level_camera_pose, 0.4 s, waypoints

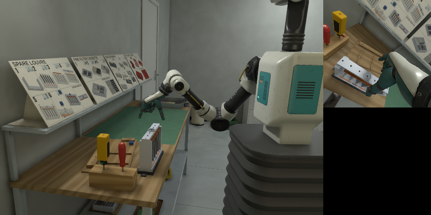R -43 336 1186, -1 100 -1, -99 -1 15, 72, tips 15 -12 123, 16 106 124, 6 44 75, -9 40 66, -21 39 59. Base. Camera 580, 1 23 97, 100 -2 0
R489584547499600499401499515072t500500500i500500500m500500500r500500500l500500500 B500500500

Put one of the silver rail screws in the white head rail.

Rm501500501 B470457548
